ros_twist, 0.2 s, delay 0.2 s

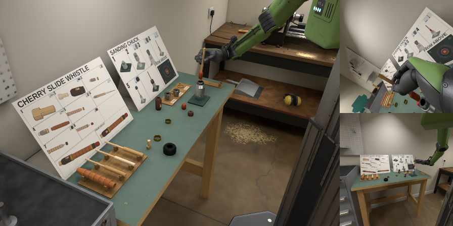R 275 -499 212, 53 85 0, 85 -53 0, 4, tips 15 37 124, 24 55 126, 7 57 125, -10 44 56. Base. Camera 687 692 741, -18 -82 -55, -98 20 2

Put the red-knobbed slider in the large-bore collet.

twist: {linear: {x: 0.001, y: -0.001, z: -0.027}, angular: {x: 0.06, y: 0.13, z: -0.09}}
gripper: {position: 0.000}
thumb: {thumb_x: 0.000, thumb_y: 0.000, thumb_z: 0.000}
index: {index_x: 0.000, index_y: 0.000, index_z: 0.000}
middle: {middle_x: 0.000, middle_y: 0.000, middle_z: 0.000}
ring: {ring_x: 0.000, ring_y: 0.000, ring_z: 0.000}
cmd_vel: {linear: {x: 0.000, y: 0.000}, angular: {z: 0.00}}
